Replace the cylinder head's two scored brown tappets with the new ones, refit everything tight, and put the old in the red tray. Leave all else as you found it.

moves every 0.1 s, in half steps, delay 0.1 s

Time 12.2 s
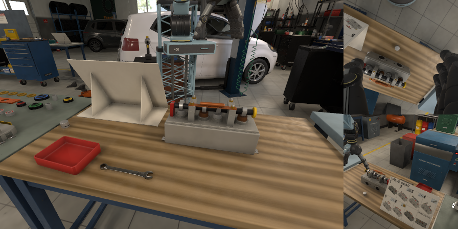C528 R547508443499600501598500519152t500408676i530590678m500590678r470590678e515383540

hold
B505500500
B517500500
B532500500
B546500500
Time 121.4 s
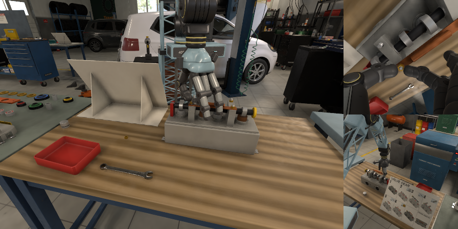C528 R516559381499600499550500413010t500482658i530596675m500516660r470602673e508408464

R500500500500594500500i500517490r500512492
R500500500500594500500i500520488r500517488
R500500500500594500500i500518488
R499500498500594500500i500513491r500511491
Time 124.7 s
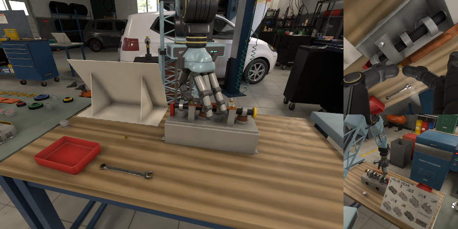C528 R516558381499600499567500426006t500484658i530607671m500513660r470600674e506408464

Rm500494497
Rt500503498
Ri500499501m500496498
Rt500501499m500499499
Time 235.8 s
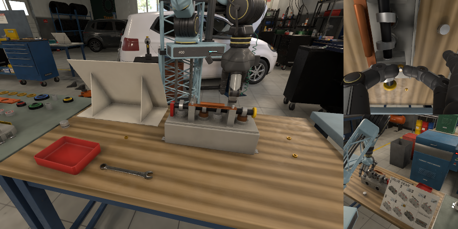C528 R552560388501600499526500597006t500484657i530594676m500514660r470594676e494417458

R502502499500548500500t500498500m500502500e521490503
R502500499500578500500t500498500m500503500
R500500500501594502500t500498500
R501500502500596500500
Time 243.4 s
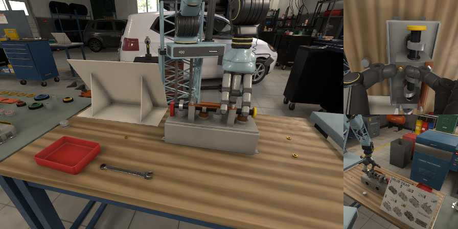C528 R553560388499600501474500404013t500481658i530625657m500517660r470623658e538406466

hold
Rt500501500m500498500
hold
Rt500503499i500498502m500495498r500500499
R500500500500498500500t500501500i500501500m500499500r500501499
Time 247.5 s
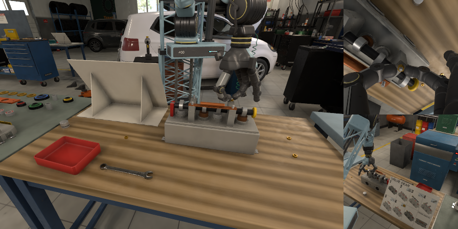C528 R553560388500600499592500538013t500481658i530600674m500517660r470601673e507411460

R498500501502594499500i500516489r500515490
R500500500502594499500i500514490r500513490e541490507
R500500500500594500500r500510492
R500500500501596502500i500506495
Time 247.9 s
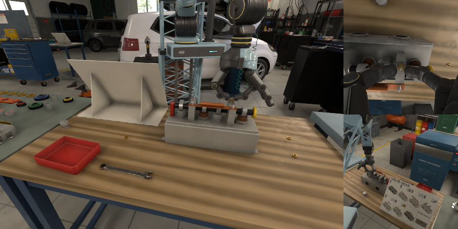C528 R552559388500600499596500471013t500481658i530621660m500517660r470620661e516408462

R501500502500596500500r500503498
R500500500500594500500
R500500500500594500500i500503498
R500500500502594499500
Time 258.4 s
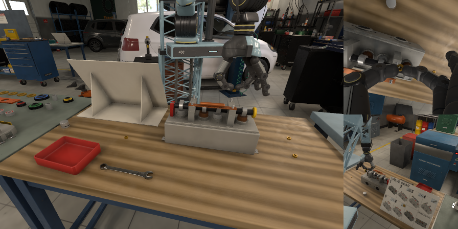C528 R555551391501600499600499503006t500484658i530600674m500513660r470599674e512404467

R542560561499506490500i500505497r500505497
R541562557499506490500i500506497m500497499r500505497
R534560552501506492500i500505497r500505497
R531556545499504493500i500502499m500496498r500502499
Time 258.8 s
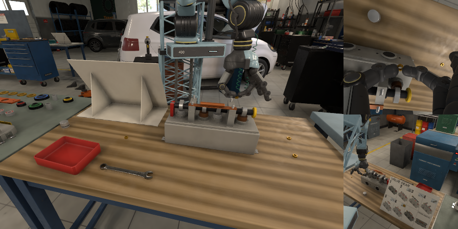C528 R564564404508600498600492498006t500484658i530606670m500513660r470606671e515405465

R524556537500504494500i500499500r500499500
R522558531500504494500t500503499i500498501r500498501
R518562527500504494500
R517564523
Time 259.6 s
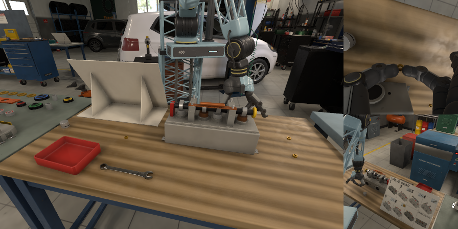C528 R572588414513599499599487494006t500484658i530606670m500513660r470606670e524417454

R501536502i500502499m500497499r500503498
R501520502i500503498r500503498
R500512500
R498512501i500502498r500502499
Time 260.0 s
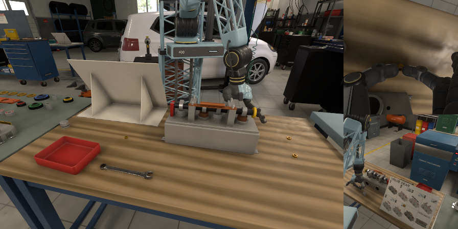C528 R572596415514599498599486494006t500484658i530609669m500513660r470609668e528422450

Ri500502498r500503499
Ri500503498r500503498
Ri500504498r500502498
Rt500501499i500503498m500498499r500502498
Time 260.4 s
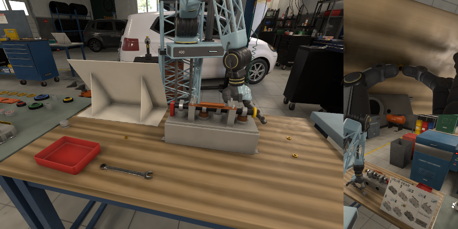C528 R572598415514599498599486494006t500484658i530612667m500513661r470612667e528423449

hold
Rt500501500i500499500m500499500r500500501
Rt500499500i500499501m500501500r500498501
Ri500499501
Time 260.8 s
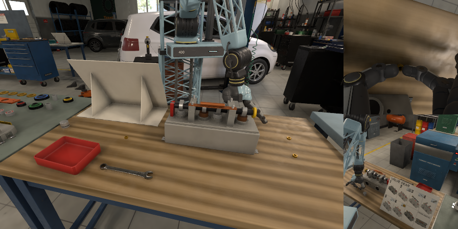C528 R572598415514599498599486494006t500484658i530613666m500513661r470615665e528423449

R500498500t500498500m500502500
R500492500t500496500i500504497m500504500r500505497
R500480500t500493500i500508494m500507500r500508495
R500454500t500493500i500509493m500508500r500509493
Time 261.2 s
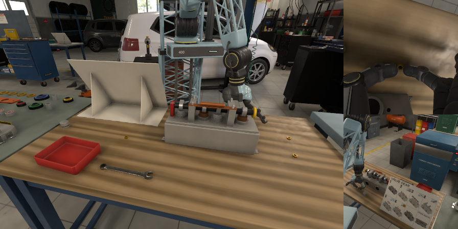C528 R572597415513599498599486494009t500482658i530613666m500515661r470613666e528422449

R500428500i500507494r500507494
R497418500r500505495
R497424500i500503498r500504497
R497438497501504502500m500500499
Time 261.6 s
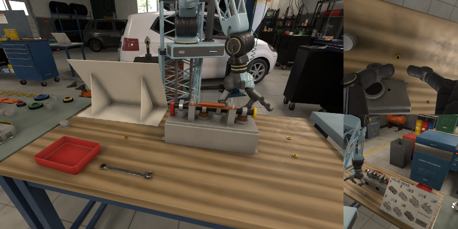C528 R572585415513599498599486494023t500476658i530623658m500522661r470622659e524414456

R496448495501506502500i500501499
R495456494501508502500
R489458491500512500500
R487460488500516500500
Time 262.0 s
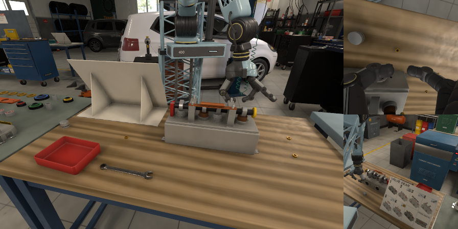C528 R571572414512599497599487489024t500475658i530624657m500522660r470625657e521407463

R485462486501520502500
R483464483501524502500
R479464479501526502500
R475466477501530502500
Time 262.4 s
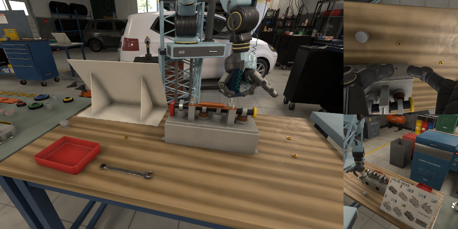C528 R568564411511599495596488474024t500475658i530625657m500522660r470625657e520402469

R475468474503532503500
R472472471503536503500
R468472469501540504500
R463472466501544504500
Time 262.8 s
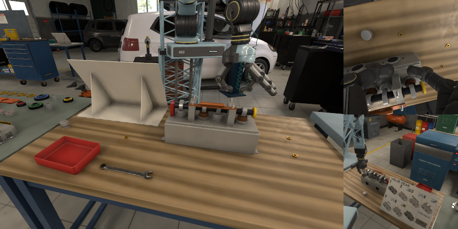C528 R562558405508599494587490452024t500475658i530625657m500522660r470625657e521399473

R464474465503546503500
R462476459503550503500
R455478457504556505500
R449474449505566503500
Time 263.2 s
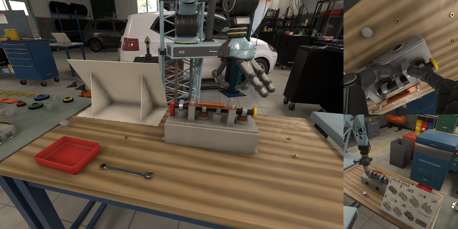C528 R554553397504600494565493425024t500475658i530625657m500522660r470625657e523398475

R443474443505572503500
R441474440505574503500e505514485
R443476443504570502500e503516482
R450480451506562500500
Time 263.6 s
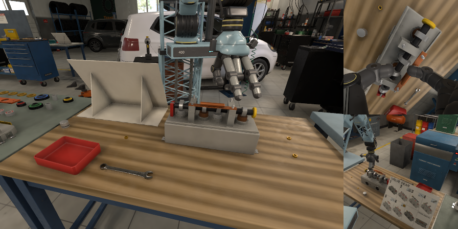C528 R544548387500600497526497404024t500475658i530625657m500522660r470625657e526399473

R458488460504550499500
R470500471503538500500
R476506478501528502500
R487510485501518502500
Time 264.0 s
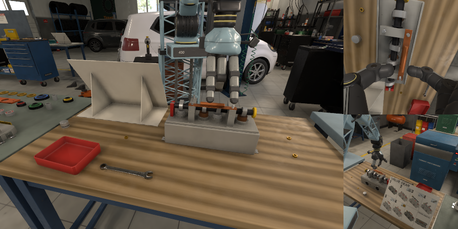C528 R534546378499600500486500401024t500475658i530625657m500522660r470625657e526403469

R492516491500510500500
R496512495500504500500
R497504500
hold
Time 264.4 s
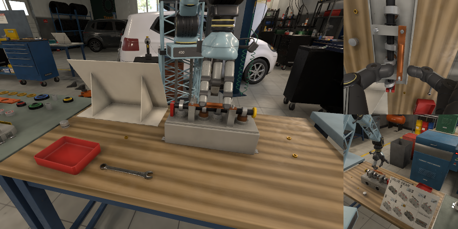C528 R533548377499600501479501402024t500475658i530625657m500522660r470625657e526405466

hold
R500510500
R500522500
R500534500
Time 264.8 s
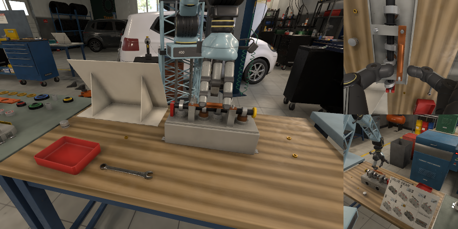C528 R533549377499600501479501402024t500475658i530625657m500522660r470625657e526405466

R500536500501500502500
R498532501
R500524500
R500522500
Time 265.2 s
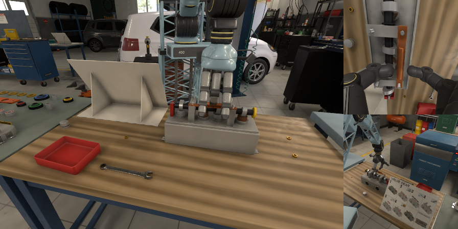C528 R533555377498600502479501402024t500475658i530625657m500522660r470625657e527408462

R500520500
R500514500
hold
hold
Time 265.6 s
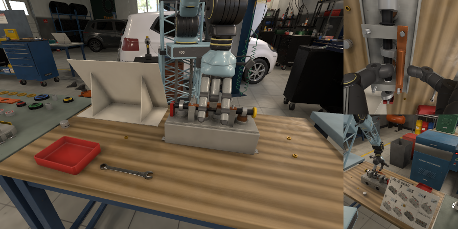C528 R533559377498600502479501402024t500475658i530625657m500522660r470625657e527410460

Rt500502500m500499500
Rt500505500m500495500
Rt500505500
Rt500504500m500495500
Rt500504500m500495500
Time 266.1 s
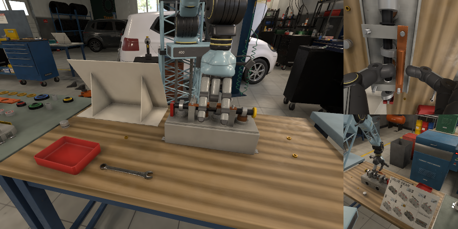C528 R533559377498600501479501402017t500478658i530625657m500519660r470625657e527410460

Rm500495500
Rt500504499m500495500
Rt500504499m500495500
Rt500504500m500501500
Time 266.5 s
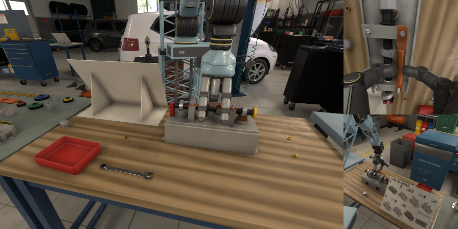C528 R533559377498600501479501402009t500482658i530625657m500514660r470625657e527410460

Rt500501499i500499501m500496498
R500498500t500501498i500496503m500495497r500498502
R500494500t500502498i500495505m500493497r500497503
R500486500i500495504r500496503
R500480500t500504498i500494505r500496503
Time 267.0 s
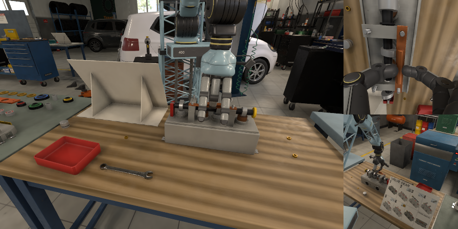C528 R533559377498600501479501402005t500483658i530622659m500512660r470623658e527410460

R500478500i500496503m500493497r500497503
R500476503t500505497i500495503m500492496r500494505
R500476503t500506497i500495503r500494505
R500482500i500496503m500491495r500497502
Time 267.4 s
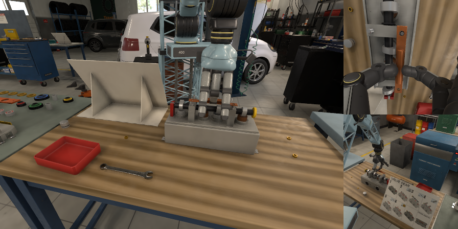C528 R533555377498600501479501402005t500483658i530616664m500511660r470618663e527408463

hold
Rt500507496i500497502m500489494r500499501
Rt500508496i500496502m500488494r500496503
R501496502
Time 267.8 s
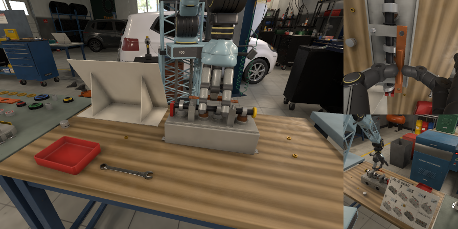C528 R533553377498600501479501402005t500483658i530611667m500511660r470615665e527407463

R504488502t500509495i500497502m500487492r500499500
R511480504t500510495m500485492r500499500
R525480510t500510494i500497502m500485491r500497502
R541484515497500500500t500511494i500497502m500484491r500494504
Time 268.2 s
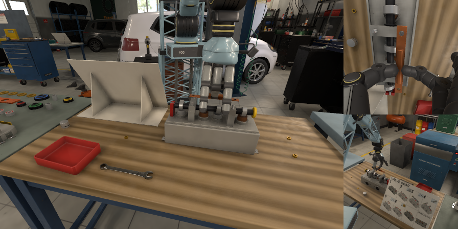C528 R534550377498600501479501402005t500483659i530607670m500511661r470611667e528406465

R562492520t500511493i500497502m500483489r500494504
R579498527497500500500
R601506535496500501500t500512493i500497502m500482489r500497501
R613510540t500512492i500497502m500481488r500498501
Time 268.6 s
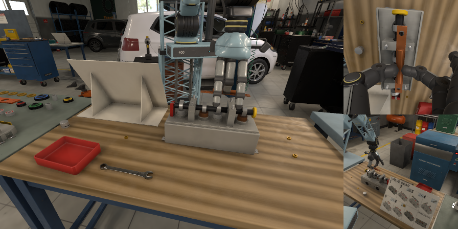C528 R545548381498600499479499402005t500483659i530604672m500511661r470605671e533403468

R617510542496500501500t500513492i500496502r500497502
R612510538496500501500m500480487r500495502
R600510533496500501500t500514491i500497501m500479486r500496502
R590512531497500500500i500497501r500497501
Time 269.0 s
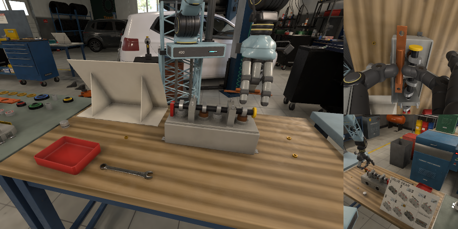C528 R568551389497600496479496402005t500483659i530600674m500511661r470601673e546402473

R577516529497500500500i500497501m500478485r500497501
R571520524497500500500
R565522523497500500500i500498501r500497501
R559526520497500500500
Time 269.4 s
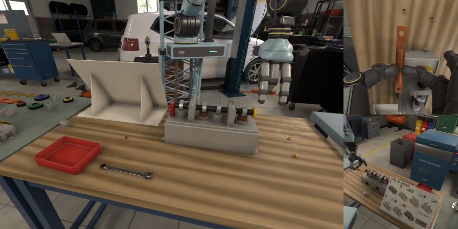C528 R585554395497600494479493402005t500483659i530596675m500511661r470597675e555403475

R553528518497500500500
R547530515
R539534514
R532538512497500500500
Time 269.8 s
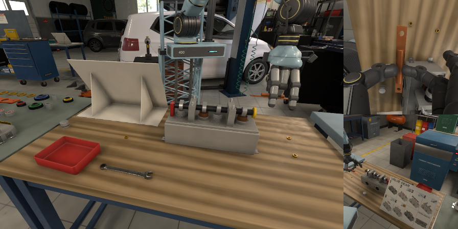C528 R597560398496600492479492403005t500483659i530595676m500511661r470595676e563406475

R523540509
R519544507
R511550504
R507558502
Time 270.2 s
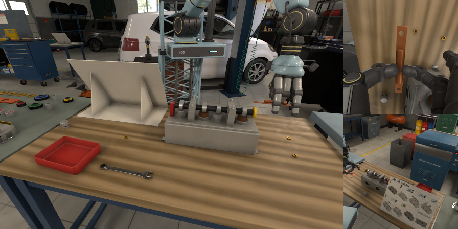C528 R602568400496600491479491403005t500483659i530595676m500511661r470595676e569411473

R504580502e520548462
R500598500
R497594500
R500570500
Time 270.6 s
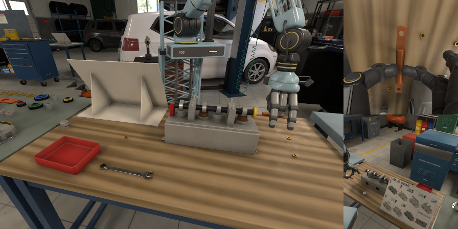C528 R603581401496600491479491403005t500483659i530595676m500511661r470595676e574420465

R501540502
R500522500
R500512500
R498508501
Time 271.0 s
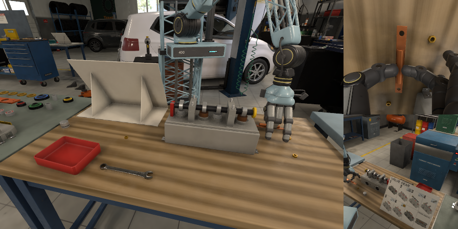C528 R603595400496600491479491403005t500483659i530595676m500511661r470595676e577427461

R500504500
hold
R500500500
hold
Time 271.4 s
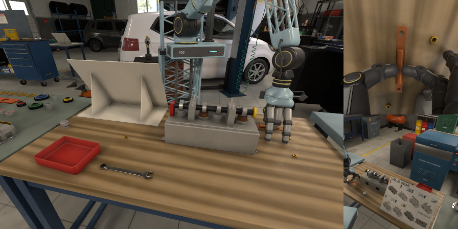C528 R603596400496600491479490403005t500483659i530595676m500511661r470595676e577428461

Rt500511493m500483490
Rt500504498m500494497
Rt500499500m500500501
Rm500501500
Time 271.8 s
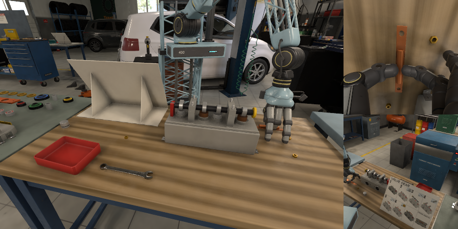C528 R603596400496600491479490403005t500483659i530595676m500511661r470595676e577428461

Rt500498500
Rm500502499
Rt500496500i500502499m500504500r500502499
Rt500494500i500515492m500507500r500514493
R500498500t500492499i500517491m500509499r500517491
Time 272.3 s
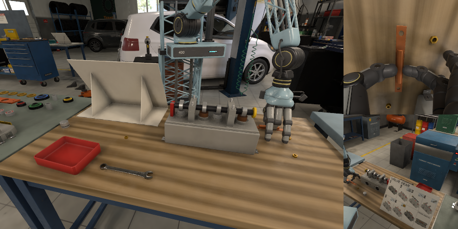C528 R603596401496600491479490403011t500480659i530596675m500514661r470596675e577428461

R500482500t500495499i500516490m500507499r500520488
R498464501i500515489r500516489
R498454501i500512491r500511491
R498458501t500501500i500509493r500506495
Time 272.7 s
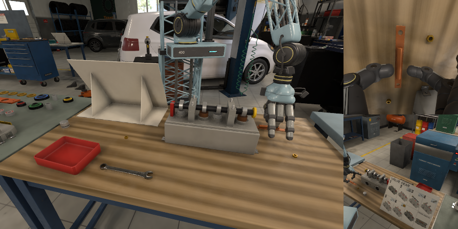C528 R603592401496600491479490403024t500475658i530618662m500522660r470620661e577426462

R500474497r500503497
Rr500505496
R500500500i500501499r500503497
hold
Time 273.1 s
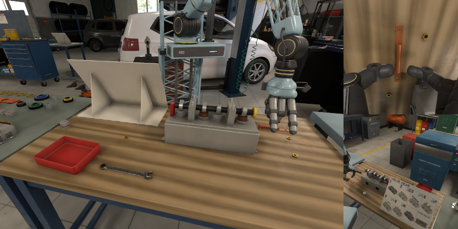C528 R603587400496600491479490403024t500476658i530624658m500523660r470624658e575422465

Rt500499501m500500501
Rt500492508m500508507
Rt500473519m500529518
Rt500448520m500546519
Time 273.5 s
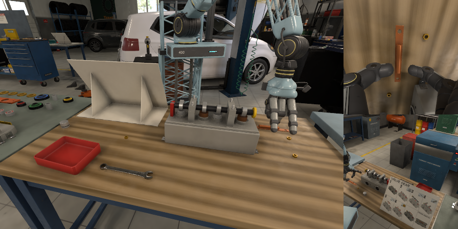C528 R603587400496600491479490403033t500471663i530624657m500528665r470625657e575422465

Rt500444510m500552510
Rt500461501
Rt500480497m500522497
Rt500489497
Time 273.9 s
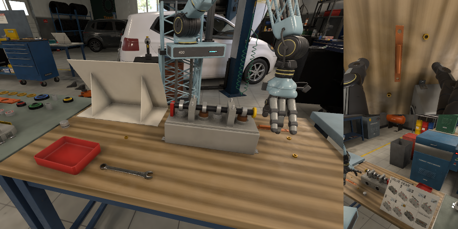C528 R603587400496600491479490403145t500415678i530624657m500583680r470625657e575422465

hold
R500496500t500499499m500499500
R500480500t500504500m500495500
R498460501t500508499m500492499
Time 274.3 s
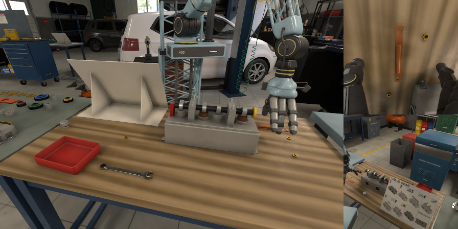C528 R603587400496600491479490403152t500409677i530624657m500589679r470625657e575422465

R497440500t500509499m500491499
R497432500t500510499m500490499
R495434497t500509500m500490500
R490444498t500508500m500490500
